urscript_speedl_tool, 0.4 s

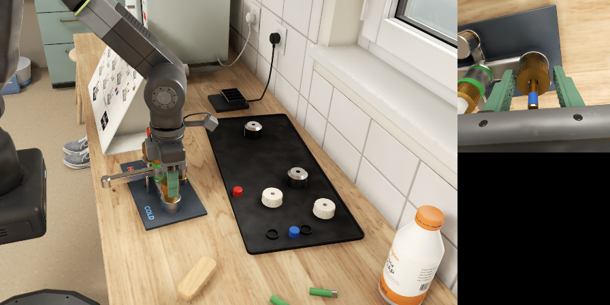R -103 591 743, 0 100 0, 30 0 -95, 47. Base. Camera 670, 2 56 83, 100 -4 0

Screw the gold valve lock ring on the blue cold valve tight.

speedl(in_tool([0.000, 0.000, -0.001, 0.01, 0.00, -2.04]), a=5)
rq_move(146)
set_base([0.000, 0.000, 0.000])
